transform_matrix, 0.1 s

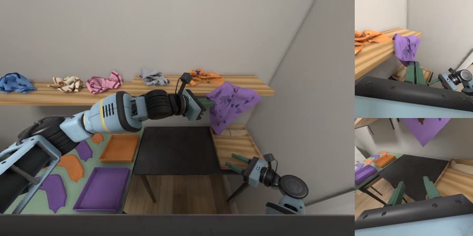R 389 -252 164, 67 65 -34, 69 -72 -1, 50. L 479 -124 423, 43 -86 -26, -90 -41 -13, 2. Base. Head 0 42. Camera 110 0 680, 74 0 -67, 0 -100 0
right matrix: 0.258 0.693 0.673 0.389 0.229 -0.720 0.655 -0.252 0.939 -0.014 -0.344 0.164; gripper: 0.050
left matrix: 0.001 -0.902 0.431 0.479 -0.292 -0.412 -0.863 -0.124 0.956 -0.125 -0.264 0.423; gripper: 0.002
base: 0.000 0.000 0.000
head: 0.001 0.733

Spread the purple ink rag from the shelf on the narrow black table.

right matrix: 0.257 0.693 0.673 0.389 0.229 -0.721 0.654 -0.252 0.939 -0.014 -0.345 0.164
left matrix: -0.004 -0.885 0.465 0.477 -0.358 -0.433 -0.827 -0.099 0.934 -0.170 -0.315 0.433; gripper: 0.003
